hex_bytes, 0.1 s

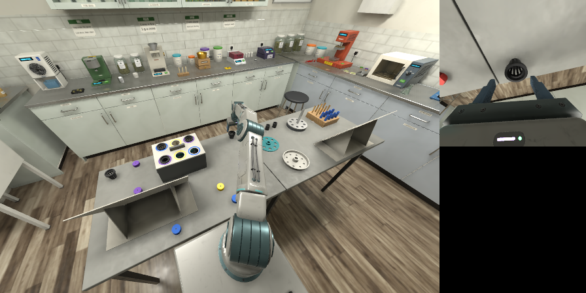R 102 693 877, -6 97 25, -97 0 -24, 76. Base. Camera 1624, 0 71 71, 100 0 0

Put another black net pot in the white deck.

80881381A8008008004EB800800800
